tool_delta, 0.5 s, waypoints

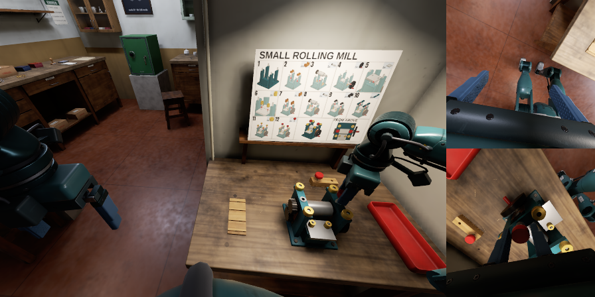R 332 382 283, 0 100 0, -53 0 -85, 35. L -251 281 146, 0 100 0, 99 0 12, 110. Base. Camera 551, 0 61 79, 100 0 0

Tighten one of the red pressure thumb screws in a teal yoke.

R500500500500500463504 L500500500 B500500500
